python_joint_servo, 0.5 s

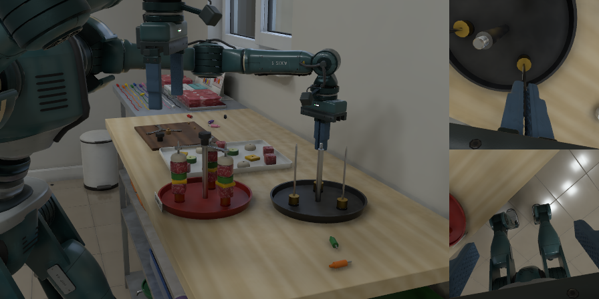R joints 116 29 -84 110 -62 98 -95, 346 -69 333, 0 0 -100, 0 -100 0, 110. L joints 83 36 -77 47 -100 92 -122, 608 365 132, 0 0 -100, -74 67 0, 4. Torso joints 386. Base. Camera 603 -874 499, -18 94 -30, 98 19 0
right.servo_j([2.033, 0.505, -1.474, 1.924, -1.074, 1.718, -1.664])
right.gripper.move(0.110)
left.servo_j([1.443, 0.634, -1.345, 0.823, -1.748, 1.610, -2.133])
left.gripper.move(0.004)
torso.move(0.386)
base.move(0.000, 0.000, 0.000)

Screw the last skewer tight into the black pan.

left.servo_j([1.453, 0.637, -1.370, 0.823, -1.728, 1.601, -2.900])
left.gripper.move(0.014)
